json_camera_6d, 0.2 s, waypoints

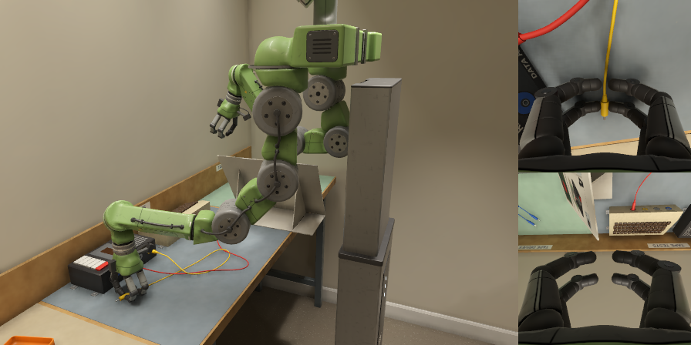R -152 -148 1462, -35 81 48, -43 31 -85, 20, tips 18 -18 131, 18 18 131, -18 18 131, -18 -17 131. L -371 358 1076, 1 95 31, 76 19 -62, 7, tips 19 11 130, 18 -12 130, -18 -12 131, -18 13 130. Base. Camera 660, -2 -95 -31
{"right": {"position": [-0.152, -0.148, 1.462], "rotation": [0.832, 0.503, -0.234, -0.428, 0.314, -0.848], "gripper": 0.020, "thumb": [0.018, -0.018, 0.131], "index": [0.018, 0.018, 0.131], "middle": [-0.018, 0.018, 0.131], "ring": [-0.018, -0.017, 0.131]}, "left": {"position": [-0.371, 0.358, 1.076], "rotation": [0.649, -0.242, 0.721, 0.761, 0.191, -0.621], "gripper": 0.007, "thumb": [0.019, 0.011, 0.130], "index": [0.018, -0.012, 0.130], "middle": [-0.018, -0.012, 0.131], "ring": [-0.018, 0.013, 0.130]}, "base": [0.000, 0.000, 0.000]}

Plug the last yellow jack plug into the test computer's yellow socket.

{"right": {"position": [-0.152, -0.148, 1.462], "rotation": [0.834, 0.500, -0.235, -0.427, 0.314, -0.848], "gripper": 0.020, "thumb": [0.018, -0.018, 0.131], "index": [0.018, 0.018, 0.131], "middle": [-0.018, 0.017, 0.131], "ring": [-0.018, -0.017, 0.131]}, "left": {"position": [-0.370, 0.361, 1.077], "rotation": [0.654, -0.238, 0.718, 0.756, 0.184, -0.627], "gripper": 0.001, "thumb": [0.019, 0.007, 0.130], "index": [0.018, -0.005, 0.130], "middle": [-0.018, -0.013, 0.131], "ring": [-0.018, 0.014, 0.130]}, "base": [0.000, 0.000, 0.000]}
